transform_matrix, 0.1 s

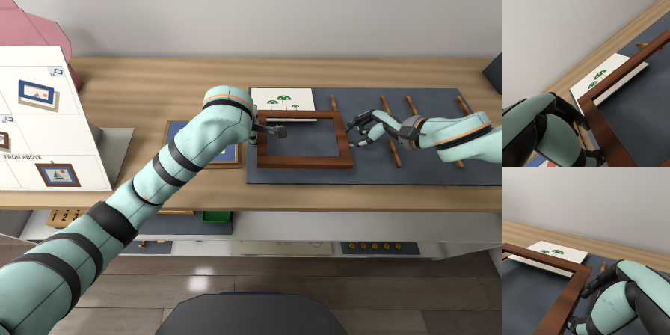R 534 -236 826, 4 62 -78, 100 -4 2, 16, tips 11 19 104, 12 60 105, 5 36 61. L 535 -11 828, 2 -19 -98, -100 0 -2, 18, tips 11 -19 104, 12 -61 105, 5 -37 61. Base. Head 0 46. Camera 194 -2 1256, 51 0 -86, 0 -100 0
right matrix: 0.017 0.999 0.039 0.534 0.780 -0.038 0.625 -0.236 0.625 0.020 -0.780 0.826; gripper: 0.016; thumb: 0.011 0.019 0.104; index: 0.012 0.060 0.105; middle: 0.005 0.036 0.061
left matrix: -0.007 -1.000 0.019 0.535 -0.982 0.004 -0.188 -0.011 0.188 -0.020 -0.982 0.828; gripper: 0.018; thumb: 0.011 -0.019 0.104; index: 0.012 -0.061 0.105; middle: 0.005 -0.037 0.061
base: 0.000 0.000 0.000
head: 0.000 0.798

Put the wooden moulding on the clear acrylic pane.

right matrix: 0.014 0.999 0.037 0.535 0.778 -0.034 0.627 -0.222 0.628 0.020 -0.778 0.827; gripper: 0.015; thumb: 0.013 0.020 0.104; index: 0.013 0.060 0.106
left matrix: -0.011 -1.000 0.018 0.535 -0.982 0.008 -0.191 -0.001 0.191 -0.020 -0.981 0.830; thumb: 0.013 -0.018 0.104; index: 0.013 -0.061 0.105; middle: 0.005 -0.036 0.061
